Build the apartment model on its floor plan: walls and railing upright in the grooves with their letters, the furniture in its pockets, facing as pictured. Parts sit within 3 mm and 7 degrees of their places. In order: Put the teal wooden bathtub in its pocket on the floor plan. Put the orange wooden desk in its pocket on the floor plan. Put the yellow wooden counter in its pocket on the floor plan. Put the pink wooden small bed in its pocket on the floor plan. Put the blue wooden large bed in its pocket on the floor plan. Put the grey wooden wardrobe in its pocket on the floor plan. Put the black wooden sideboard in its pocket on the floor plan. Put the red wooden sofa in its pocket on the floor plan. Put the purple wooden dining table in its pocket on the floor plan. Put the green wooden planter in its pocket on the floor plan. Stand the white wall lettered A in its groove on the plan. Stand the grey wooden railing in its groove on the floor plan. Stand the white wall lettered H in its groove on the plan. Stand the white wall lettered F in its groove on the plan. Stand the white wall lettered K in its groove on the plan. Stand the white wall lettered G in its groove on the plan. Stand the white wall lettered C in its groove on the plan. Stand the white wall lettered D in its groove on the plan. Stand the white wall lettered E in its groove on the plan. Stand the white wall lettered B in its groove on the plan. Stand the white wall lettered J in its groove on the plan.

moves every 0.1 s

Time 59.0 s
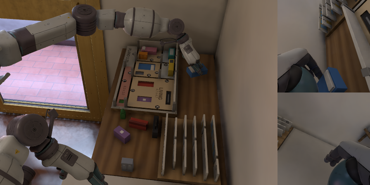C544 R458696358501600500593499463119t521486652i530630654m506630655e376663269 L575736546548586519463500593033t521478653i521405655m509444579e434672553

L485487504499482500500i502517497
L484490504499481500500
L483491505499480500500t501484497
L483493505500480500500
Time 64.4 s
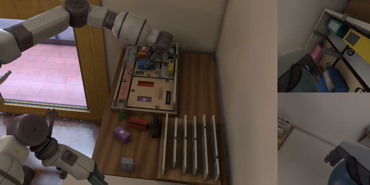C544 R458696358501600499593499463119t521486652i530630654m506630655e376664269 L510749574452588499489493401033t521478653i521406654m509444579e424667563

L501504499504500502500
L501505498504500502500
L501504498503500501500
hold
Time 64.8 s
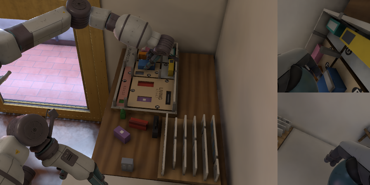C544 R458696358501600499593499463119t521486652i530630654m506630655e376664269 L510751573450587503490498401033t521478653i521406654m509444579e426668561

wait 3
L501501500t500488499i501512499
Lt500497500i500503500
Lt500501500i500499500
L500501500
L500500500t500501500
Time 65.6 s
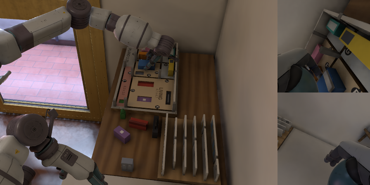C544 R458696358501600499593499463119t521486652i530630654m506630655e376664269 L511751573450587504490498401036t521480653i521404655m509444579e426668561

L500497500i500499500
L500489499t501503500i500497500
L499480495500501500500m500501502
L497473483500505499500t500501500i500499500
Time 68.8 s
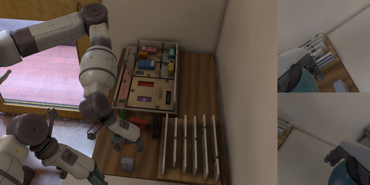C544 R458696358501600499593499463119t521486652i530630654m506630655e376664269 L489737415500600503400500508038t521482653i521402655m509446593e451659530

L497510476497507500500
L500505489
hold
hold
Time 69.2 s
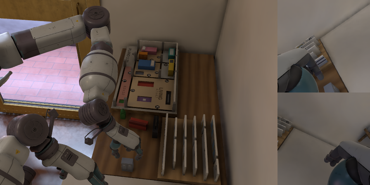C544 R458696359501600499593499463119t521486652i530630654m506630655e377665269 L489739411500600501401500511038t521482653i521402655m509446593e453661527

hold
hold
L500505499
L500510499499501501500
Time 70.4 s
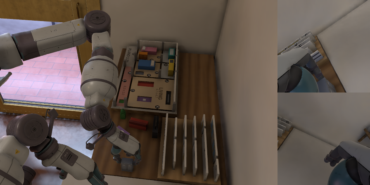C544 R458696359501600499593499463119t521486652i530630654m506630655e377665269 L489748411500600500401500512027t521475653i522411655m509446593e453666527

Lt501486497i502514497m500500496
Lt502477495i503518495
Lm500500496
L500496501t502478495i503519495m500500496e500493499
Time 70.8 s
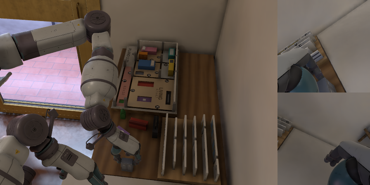C544 R458696358501600499593499463119t521486652i530630654m506630655e377665269 L489748411500600500401500512023t522473653i523412654m509446588e453666527

L500489502m500500496e499490501
L501480510m500500496
L502474523
L503473538499500499500m500500496
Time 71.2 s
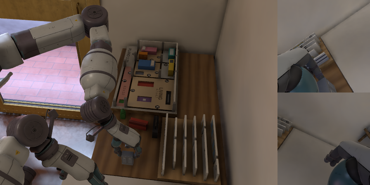C544 R458696358501600500593499463119t521486652i530630654m506630655e377665269 L489740417500600500401500512023t522473653i523412654m509446583e451662531

L503478550e467495549
L504483557499500499500m500500497e460498554
L505486559498500500500m500499498e456499552
L504491559e453505551
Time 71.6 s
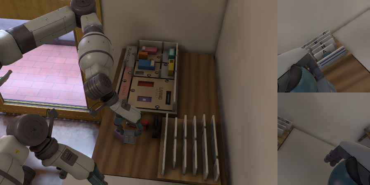C544 R458696359501600500593499463119t521486652i530630654m506630655e376665269 L491733439501600498401501512024t522473653i523412654m509445580e435661552

L505491559499500500500e451507548
L505491559499500499500e450508543
L504492560e448509541
L504492559499499500500e448510536
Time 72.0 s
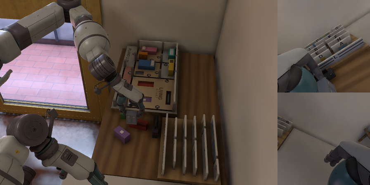C544 R458696359501600500593499463119t521486652i530630654m506630655e376665269 L492730463502600497401502513024t522473653i523412654m509445579e415664570

L505492559499499500500
L505492559499500500500
L505492560499500499500
L505492560499500499500
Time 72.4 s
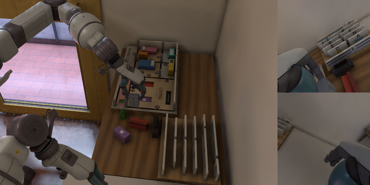C544 R458696358501600500593499463119t521486652i530630654m506630655e376665269 L494726487503600495401503512024t522473653i523412654m509444579e395669581

L505492559499500499500e455511516
L505492559e458512514
L505492559498499500500e461514511
L505492560
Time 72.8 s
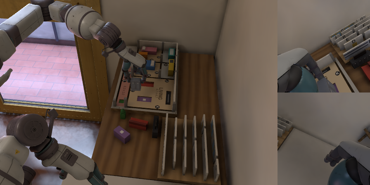C544 R458696358501600500593499463119t521486652i530630654m506630655e376665269 L496723511503600493401504512024t522473653i523412654m509444579e378673587

L505492560499500499500
L505493560499500499500
L505494560e476507504
L505496560e480507503
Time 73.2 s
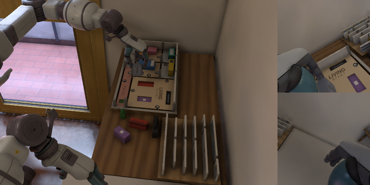C544 R458696358501600500593499463119t521486652i530630654m506630655e376665269 L498721535504600491401505512024t522473653i523412654m509444579e366676589

L505500560499500499500e482508502
L505508556e487507501
L504516551
L503527538
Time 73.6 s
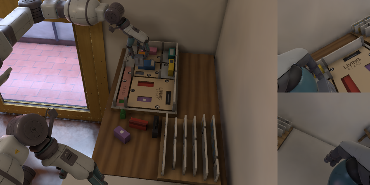C544 R458696359501600499593499463119t521486652i530630654m506630655e376665269 L499724557505599490401506512024t522473653i523412654m509444579e361679590

L501536523500499500500
L500537509
L500530503500500499500e498503500
L500519500
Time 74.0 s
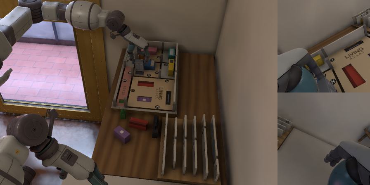C544 R458696358501600499593499463119t521486652i530630654m506630655e376665269 L500738561505599490401506512024t522473653i523412654m509444579e359679590

L500509500
Lt503479496i502520496m500500499
hold
hold
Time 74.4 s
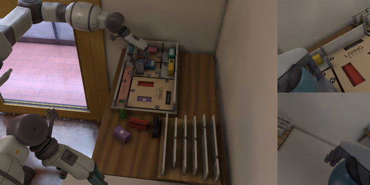C544 R458696359501600499593499463119t521486652i530630654m506630655e377665269 L500739561505599490401507512024t522472653i522412655m509444579e359679590

hold
L500502500500499500500t502481496i502519496
L499505500t502483496i502517496
L499506500500499500500t501484496
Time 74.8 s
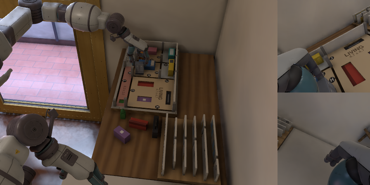C544 R458696359501600499593499463119t521486652i530630654m506630655e377665269 L500740561505599490401506511024t523472653i522412655m509445578e359679590

L500506500500499500500t501485497i502516497
L500505500i502515497
L499504500t501483496i502516496
L499502502
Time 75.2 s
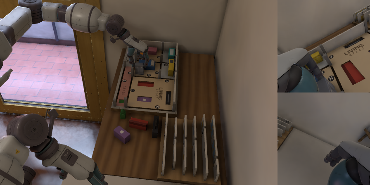C544 R458696359501600499593499463119t521486652i530630654m506630655e377665269 L499742561505599490401506510024t523473653i522412655m509445578e359679590

L498501503
L498500502501500501500t501482496i502518496
L500501499504500502500t502480496i503520496
L502503496508500504500i503521495
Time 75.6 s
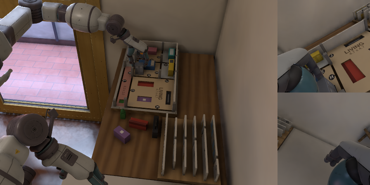C544 R458696359501600499593499463119t521486652i530630654m506630655e376665269 L499743562504600493401505510024t523472653i522412655m509445578e359679590

L502503494508500504500
L502503493506500503500t501481496
L502503496504500502500
Li503519496
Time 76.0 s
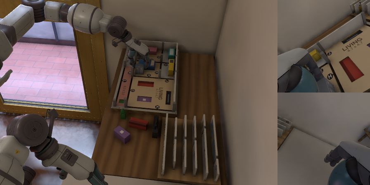C544 R458696359501600499593499463119t521486652i530630654m506630655e377665269 L500744560500600501401500510024t522472653i522412655m509445578e364677590

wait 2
Lt501487497i502514497
L500502500t500496499i500504499
Lt500501500i500499500
L500501500
L500500500i500499500
L501497499t500501500
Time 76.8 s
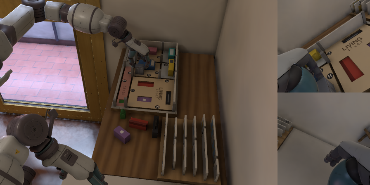C544 R458696359501600499593499463119t521486652i530630654m506630655e377665269 L500744560500600501401500510027t522474653i522409655m509445578e364677590

L501489498t500503500i499497500
L501480495501502500500m500500502e500501500
L503473485502507500500t500505500i500495500m500501505e505503499
L505472474504512500500t500507500i500493500m500502508
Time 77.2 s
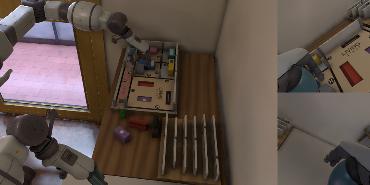C544 R458696359501600499593499463119t521486652i530630654m506630655e377665269 L501736556500600503401500516033t522478653i522405655m509445582e364677590

L507476464505516499500t500510500i500491500m500501509
L507484459506518498500t500511500i500490500m500500508
L507490458506519498500t500511500i500489500m500499506
L507493457505520498500t500511500i500489500
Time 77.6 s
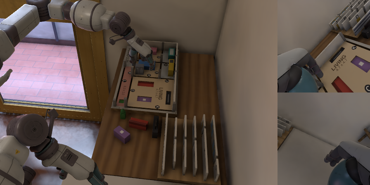C544 R458696358501600499593499463119t521486652i530630654m506630655e377665270 L504729540505599511408500540052t522491653i522392655m509446592e372675588

L507497458505519498500t500511500i500489500
L507499458505519497500t500511500i500489500
L507500458505519496500t500511500i500489500
L506501458504519496500
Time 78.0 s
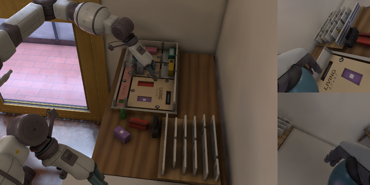C544 R458696359501600499593499463119t521486652i530630654m506630655e377665270 L507729524513598516422500563074t521506653i521377655m509445592e380672586

L506501458504519496500t500504500
L506501459504519496500
L506501459503520495500
L506502460503520495500
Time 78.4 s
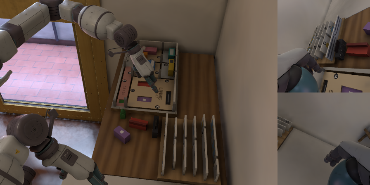C544 R458696358501600499593499463119t521486652i530630654m506630655e377665270 L510729507524596517442500582077t521508653i521376654m509445592e390670583

L506502460503519495500
L506502459503519495500
L507502459502519494500
Re500500499 L507503460501519494500e524493488
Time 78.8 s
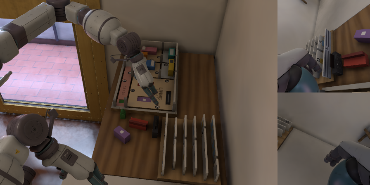C544 R458696358501600499593499463119t521486652i530630654m506630655e377665270 L513730490535593513466499594077t521508653i521376654m509445592e399669579

L506505461501519494500
L507505460501519493500
L506510460501519494500
L507513461500519494500
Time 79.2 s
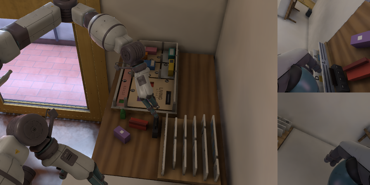C544 R458696358501600499593499463119t521486652i530630654m506630655e377665270 L516732474545589505491499600077t521508653i521376654m509445592e409666574

L506520464500518494500
L505525469500516495500
L503526479500511497500
L502521489499505498500e511502492
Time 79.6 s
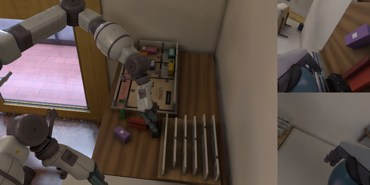C544 R458696358501600499593499463119t521486652i530630654m506630655e377665269 L519742462550586496511499599077t521508653i521376654m509445592e419668567

L500513497
hold
hold
hold
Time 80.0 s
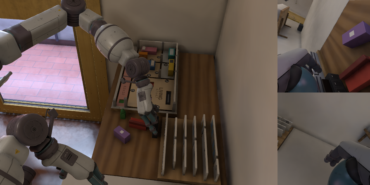C544 R458696359501600499593499463119t521486652i530630654m506630655e377665269 L518744462551586495511500599077t521508653i521376654m509445592e420668567

hold
L501504501500501500500
L501509501
L501515501
L500518500t500498500i500502500
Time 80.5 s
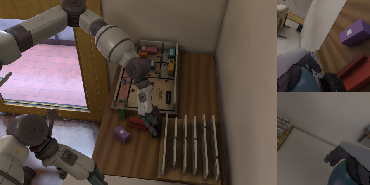C544 R458696359501600499593499463119t521486652i530630654m506630655e377665269 L519747462551586494511500599077t521508653i521376654m509445592e420669566

L500517501t500495500i500506500
L500512501t500492500i500509500
L500506501t500490500i500505500
L500502500t500496500i500505500
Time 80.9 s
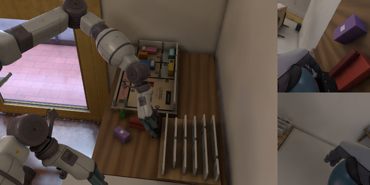C544 R458696359501600499593499463119t521486652i530630654m506630655e377665269 L519752462551586494511500599065t522500653i522384655m509445592e421670566

hold
Lt500490501i501512501m500500498
Lt500481501i501520501m500501496
Lt500478501i501522501
Lt500476500i501523500m500500496
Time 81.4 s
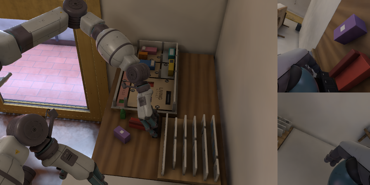C544 R458696358501600499593499463119t521486652i530630654m506630655e377665269 L519752462551586494511500599062t522499653i521386655m509446589e421670566

L500497500m500500496
L500491500m500500496
L502482504m500500496
L505473511
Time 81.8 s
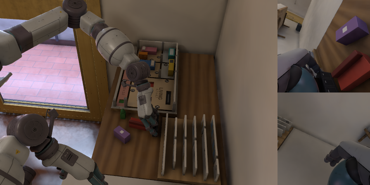C544 R458696358501600499593499463119t521486652i530630654m506630655e377665269 L519749463551586494511500599062t522499653i521387655m509446584e420670566

L509469522500500501500t501477500m500500496e492493506
L514470533500500502500e490494507
L518475542499500503500t500478500i502521500m500500497e490497507
L520483547499500504500e492498506
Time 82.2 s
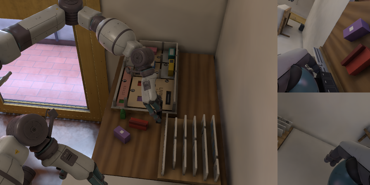C544 R458696358501600499593499463119t521486652i530630654m506630655e376665269 L524737475549587494512500599063t522499653i521387655m509446581e416668569

L520488549500500504500m500499498
L521491550500500503500t500479501i501519501
L520496550500500503500t500480501i501518501m500499499
L520502550500500503500t500481501
